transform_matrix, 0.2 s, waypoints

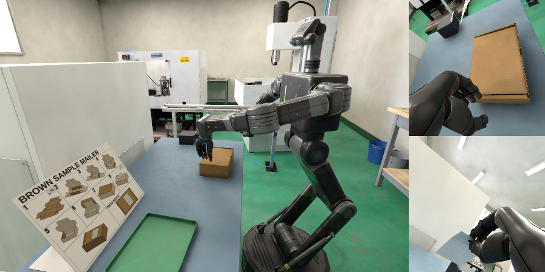R 385 -352 976, 87 -26 -41, 39 -12 91, 0, tips 15 41 124, 24 51 125, 6 52 125, -10 42 56, -22 42 51. L 471 3 931, -11 12 -99, -15 98 14, 31, tips 15 -24 124, 21 -70 125, 4 -70 125, -12 -71 121, -28 -72 109. Base. Camera 565 980 1409, -7 -94 -34, -100 8 -2
right matrix: 0.291 0.390 0.874 0.385 0.957 -0.121 -0.264 -0.352 0.002 0.913 -0.408 0.976; gripper: 0.000; thumb: 0.015 0.041 0.124; index: 0.024 0.051 0.125; middle: 0.006 0.052 0.125; ring: -0.010 0.042 0.056; little: -0.022 0.042 0.051
left matrix: -0.982 -0.152 -0.113 0.471 -0.166 0.978 0.125 0.003 0.092 0.141 -0.986 0.931; gripper: 0.031; thumb: 0.015 -0.024 0.124; index: 0.021 -0.070 0.125; middle: 0.004 -0.070 0.125; ring: -0.012 -0.071 0.121; little: -0.028 -0.072 0.109
base: 0.000 0.000 0.000

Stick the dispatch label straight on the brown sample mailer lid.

right matrix: 0.307 0.389 0.869 0.360 0.952 -0.128 -0.279 -0.304 0.003 0.912 -0.409 0.978; thumb: 0.016 0.056 0.117; index: 0.022 0.045 0.122; middle: 0.005 0.045 0.121; ring: -0.011 0.042 0.057; little: -0.021 0.041 0.052
left matrix: -0.982 -0.153 -0.113 0.471 -0.166 0.978 0.124 0.003 0.092 0.141 -0.986 0.931; thumb: 0.015 -0.024 0.125; index: 0.021 -0.070 0.126; middle: 0.004 -0.070 0.126; ring: -0.012 -0.071 0.122; little: -0.028 -0.073 0.109
